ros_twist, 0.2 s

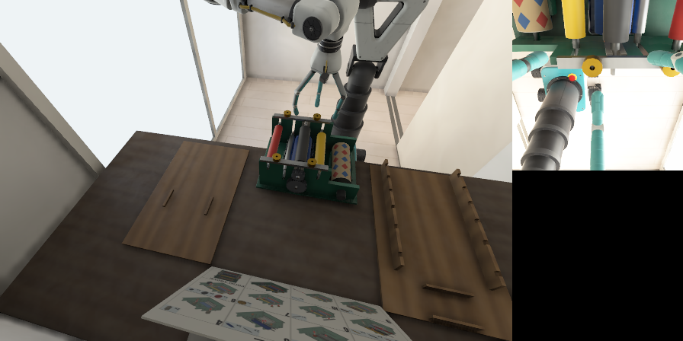R 362 -186 169, -13 0 -99, -51 -86 6, 87, tips 0 -69 200, 60 35 200, -9 5 199. Base. Camera 1041 -221 644, -61 -17 -77, -22 97 -4

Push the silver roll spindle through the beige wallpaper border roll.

twist: {linear: {x: 0.002, y: -0.004, z: -0.085}, angular: {x: 0.00, y: 0.00, z: 0.00}}
gripper: {position: 0.087}
thumb: {thumb_x: 0.000, thumb_y: 0.000, thumb_z: 0.000}
index: {index_x: 0.000, index_y: 0.000, index_z: 0.000}
middle: {middle_x: 0.000, middle_y: 0.000, middle_z: 0.000}
cmd_vel: {linear: {x: 0.000, y: 0.000}, angular: {z: 0.00}}
